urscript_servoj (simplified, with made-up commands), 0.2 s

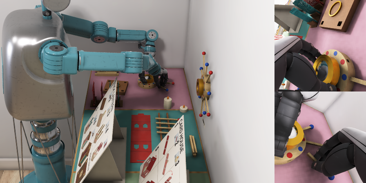R joints 91 7 -115 67 55 -31 58, 614 23 28, 7 4 -100, 86 50 8, 0, tips 15 40 124, 21 55 125, 4 54 125. L joints 71 5 -37 29 74 -97 -127, 569 102 38, 17 -19 -97, 72 69 -1, 62, tips 15 -7 125, 21 -85 125, 4 -84 125. Torso joints 287. Base. Camera -50 -1600 1067, 27 81 -52, 95 -31 1
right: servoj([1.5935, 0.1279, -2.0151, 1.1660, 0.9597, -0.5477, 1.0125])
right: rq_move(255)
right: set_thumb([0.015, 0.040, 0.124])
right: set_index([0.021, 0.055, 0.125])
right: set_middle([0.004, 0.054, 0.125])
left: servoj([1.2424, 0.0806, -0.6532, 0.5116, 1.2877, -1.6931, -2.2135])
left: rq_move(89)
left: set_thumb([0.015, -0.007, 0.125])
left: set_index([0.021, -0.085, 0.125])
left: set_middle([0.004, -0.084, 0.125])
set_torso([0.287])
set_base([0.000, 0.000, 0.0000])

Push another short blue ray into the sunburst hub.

right: servoj([1.5771, 0.1184, -2.0142, 1.1462, 0.9488, -0.5401, 1.0125])
right: set_thumb([0.016, 0.058, 0.116])
right: set_index([0.021, 0.043, 0.120])
right: set_middle([0.005, 0.048, 0.122])
left: servoj([1.2396, 0.0719, -0.6604, 0.4862, 1.2770, -1.6719, -2.2320])
left: rq_move(129)
left: set_thumb([0.016, -0.030, 0.123])
left: set_index([0.021, -0.070, 0.124])
left: set_middle([0.005, -0.077, 0.124])
set_base([0.000, 0.000, 0.0005])
